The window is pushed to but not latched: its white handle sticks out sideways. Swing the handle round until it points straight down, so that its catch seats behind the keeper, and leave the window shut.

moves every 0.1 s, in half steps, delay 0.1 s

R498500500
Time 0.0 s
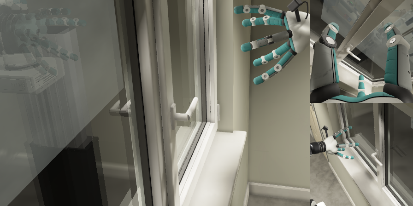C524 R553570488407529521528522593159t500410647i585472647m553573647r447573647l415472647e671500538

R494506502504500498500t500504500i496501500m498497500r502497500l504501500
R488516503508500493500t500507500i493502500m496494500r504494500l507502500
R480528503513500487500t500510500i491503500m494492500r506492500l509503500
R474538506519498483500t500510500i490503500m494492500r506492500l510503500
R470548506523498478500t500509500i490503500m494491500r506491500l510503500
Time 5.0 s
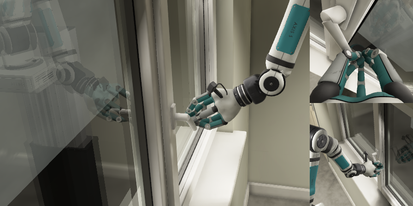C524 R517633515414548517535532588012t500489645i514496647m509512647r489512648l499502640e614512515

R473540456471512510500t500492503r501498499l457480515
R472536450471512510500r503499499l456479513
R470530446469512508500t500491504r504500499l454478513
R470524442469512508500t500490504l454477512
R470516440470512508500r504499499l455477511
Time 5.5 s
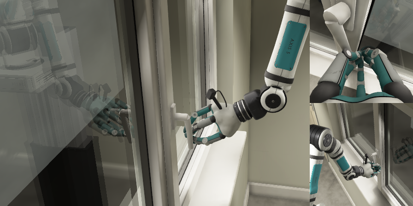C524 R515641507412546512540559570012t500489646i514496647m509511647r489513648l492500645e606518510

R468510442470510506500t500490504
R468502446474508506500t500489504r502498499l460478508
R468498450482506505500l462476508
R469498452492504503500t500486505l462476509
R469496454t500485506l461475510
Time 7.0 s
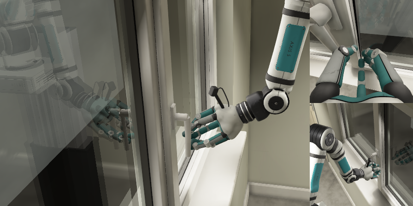C524 R518642509412546510545574551021t500474651i514496647m509511647r492511647l462476654e605518511

R586472472505514486500t500500497i508497500m505507500r494507500l494497497
R586470470505512486500t500493498i510496500m506509500r493509500l513515495
R576474473505512486500t500490499i511496500m507510500r493510500l516519495
R561480478503510490500t500489500i512496500m507510500r493510500l512516495
R541484481501506492500t500489500i512496500m507510500r493510500l501507497
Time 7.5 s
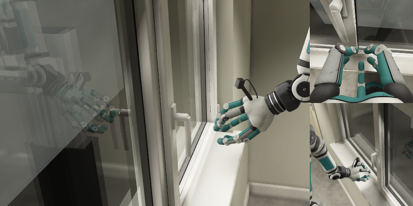C524 R540636503420556522559565548038t500472646i525492646m515521646r484521646l466484649e624508508

R519492491t500489500i512496500m507510500r493510500l494501498
R506498498500502498500t500489500i512496500m507510500r493510500l491499500
Rt500489500i512496500m508510500r493510500l489497500
Rt500489500i512496500m508510500r493510500l489497500
Rt500489500i511497500m507510500r493510500l488496500
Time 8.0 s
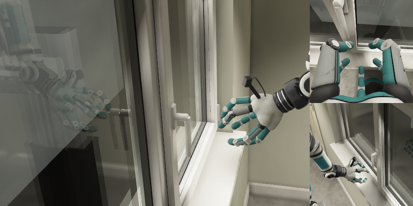C524 R544635501422558524562564547070t500457647i540487647m525534646r475534646l460487647e629506508

Rt500489500i511497500m507510500r493510500l489496500
Rt500488500i511496500m507510500r493510500l488496500
Rt500488500i512496500m507510500r493510500l489496500
Rt500488500i512496500m507510500r493510500l488497500
Rt500489500i512496500m507510500r493510500l489497500
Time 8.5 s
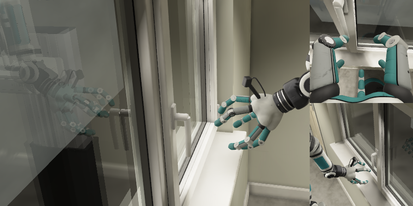C524 R543635501422558524562564547109t500437647i559481647m536550647r464550647l441481647e629506508

Rt500489500i511496500m507510500r493510500l489497500
Rt500489500i511497500m507510500r493509500l489496500
Rt500487500i511497500m507509500r493509500l489496500
Rt500489500i511497500m507509500r493509500l489496500
Rt500492501i511496500m507509500r493509500l489496500
